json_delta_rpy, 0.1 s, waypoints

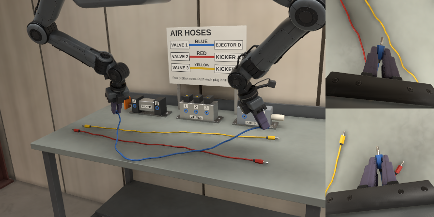R 281 -366 976, 28 -35 -90, -78 -63 0, 14. L 241 283 975, 24 37 -89, 83 -55 0, 14. Base. Camera -869 -630 1420, 82 49 -30, 50 -87 -6

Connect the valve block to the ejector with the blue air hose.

{"right": {"position": {"x": 57.0, "y": 21.2, "z": 0.0}, "rotation": {"roll": -0.2, "pitch": 0.1, "yaw": 16.5}, "grip": 0.00}, "left": {"position": {"x": 57.1, "y": -59.5, "z": 0.0}, "rotation": {"roll": -0.4, "pitch": 0.0, "yaw": -17.0}, "grip": 0.00}, "base": {"forward": -0.1, "left": 0.1, "turn_left": 0.0}}
